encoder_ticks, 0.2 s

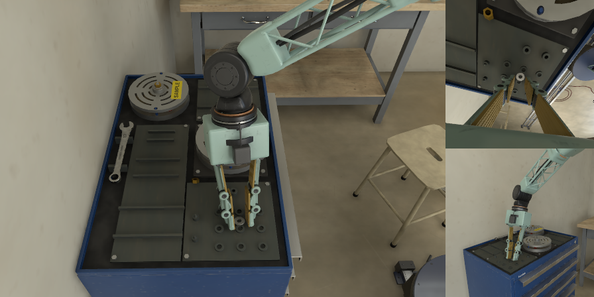R joints 6 52 75 22 61 61, 945 16 32, -6 34 -94, -98 -18 0, 31. Torso joints 163. Camera 991 469 763, -1 -67 -74, -100 1 0
2116,2634,2902,2298,2744,2747,31,163

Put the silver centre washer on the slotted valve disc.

2117,2638,2904,2304,2741,2740,31,163
